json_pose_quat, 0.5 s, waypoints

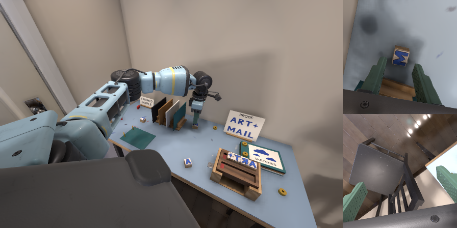R 388 -190 324, 0 0 -100, 0 100 0, 110. L 565 440 61, 1 0 -100, -80 -60 -1, 41. Base. Head 57 35. Camera 173 74 453, 44 69 -57, 84 -54 0
{"right": {"position": [0.388, -0.190, 0.324], "rotation": [0.000, 0.001, 1.000, 0.001], "gripper": 0.110}, "left": {"position": [0.565, 0.440, 0.061], "rotation": [0.004, -0.894, 0.448, -0.003], "gripper": 0.041}, "base": [0.000, 0.000, 0.000], "head": [1.002, 0.608]}

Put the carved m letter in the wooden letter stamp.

{"left": {"position": [0.566, 0.438, 0.036]}, "head": [1.000, 0.608]}
